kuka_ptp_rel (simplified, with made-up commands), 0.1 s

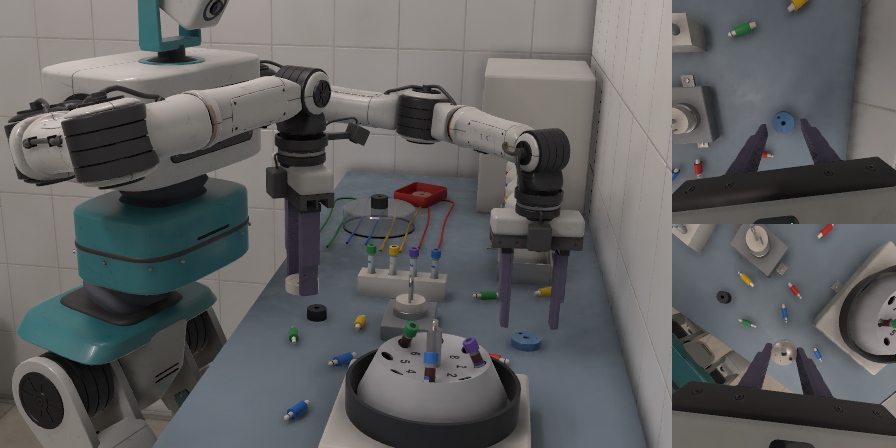R joints 104 33 -89 117 -76 92 -145, 360 -96 143, 0 0 -100, 76 -65 0, 45. L joints 86 17 -84 53 -96 91 -30, 607 153 45, 0 0 -100, 91 42 0, 61. Torso joints 297. Base. Camera 960 -1063 589, -47 83 -31, 87 49 1

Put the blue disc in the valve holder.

R: GRIP(35.2)
L: PTP_REL {A1 -0.66, A2 0.00, A3 -0.19, A4 -0.11, A5 -0.26, A6 -0.70, A7 -0.10}
L: GRIP(65.4)
